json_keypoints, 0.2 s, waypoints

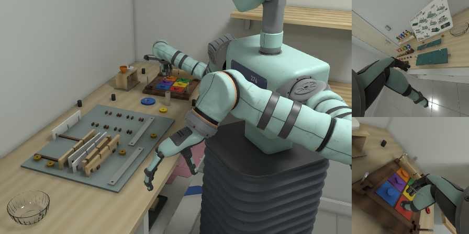R 20 -770 97, -3 -1 -100, -70 -71 3, 24, tips 13 21 104, 18 57 105, 3 58 106. L 484 315 362, 0 0 -100, -100 0 0, 81, tips 13 10 103, 18 -89 104, 3 -90 105. Base. Camera 738 865 828, -38 -79 -48, -91 42 2
{"right": {"points": [24.2, -769.0, 216.6, 35.4, -754.6, 96.0, 4.7, -785.7, 97.4], "thumb": [13.3, 21.0, 104.1], "index": [17.6, 57.3, 105.2], "middle": [3.4, 57.5, 105.5]}, "left": {"points": [483.6, 314.9, 481.9, 433.3, 314.7, 361.9, 533.9, 314.9, 361.8], "thumb": [12.7, 10.3, 103.3], "index": [17.8, -89.0, 104.3], "middle": [3.4, -89.5, 105.3]}, "base": [0.0, 0.0, 0.000]}

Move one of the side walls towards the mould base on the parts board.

{"right": {"points": [26.3, -767.5, 220.7, 37.1, -752.9, 100.1, 6.9, -784.4, 101.4], "thumb": [13.2, 20.7, 104.1], "middle": [3.4, 57.6, 105.5]}, "left": {"points": [483.4, 314.6, 481.8, 433.2, 314.4, 361.8, 533.8, 314.5, 361.8]}}
